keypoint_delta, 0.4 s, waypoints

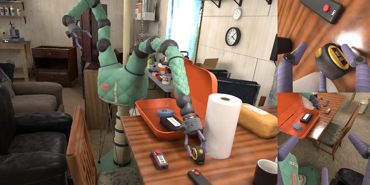R -350 146 1344, 60 47 -65, -46 -46 -76, 102. L 295 538 754, 25 71 -66, -94 35 2, 76. Camera 1497, 1 34 94, 100 -4 0

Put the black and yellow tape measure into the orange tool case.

R500500500 L500500500557479499442522502
